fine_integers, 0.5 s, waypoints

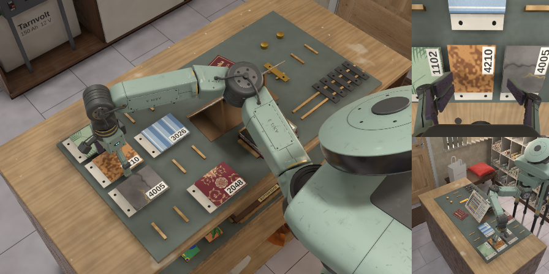R 753 176 58, -1 -1 -100, -99 11 1, 104. Base. Camera 31 569 1198, 41 -44 -80, -74 -68 -1
75254,17630,5798,20922,-23283,-7,10444,0,0,0

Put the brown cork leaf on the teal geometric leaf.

77165,19372,4523,21012,-23359,77,10444,5,-1,-1
